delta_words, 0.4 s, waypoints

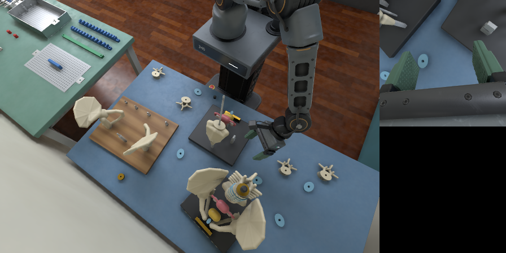R 191 714 226, -56 79 -23, -18 15 97, 81. Base. Camera 868, -7 91 41, 100 7 0

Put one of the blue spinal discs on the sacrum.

R right 19 down 60 near 77 tipnear 4 ccw 33 tipleft 17
